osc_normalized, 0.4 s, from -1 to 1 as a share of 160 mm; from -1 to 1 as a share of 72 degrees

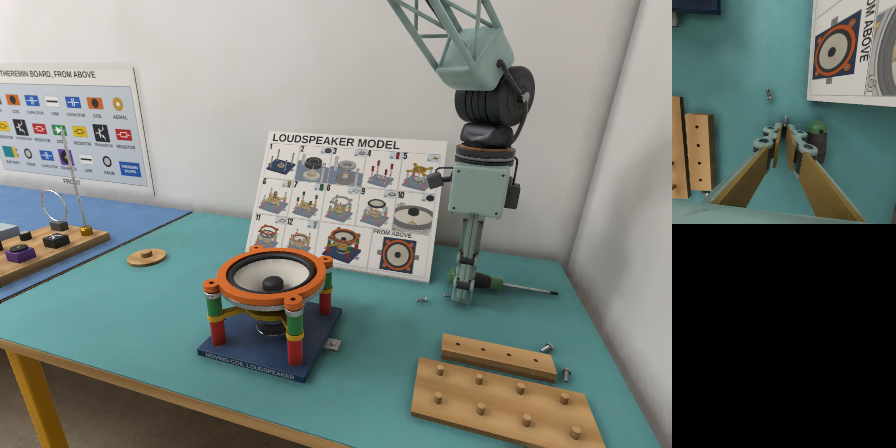R 730 -620 24, 0 0 -100, 99 -10 0, 10. Camera 96 -565 375, 89 27 -36, 30 -95 2

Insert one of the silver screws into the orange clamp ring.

[-0.007, 0.012, 0.061, 0.000, 0.008, -0.004, 1.00]
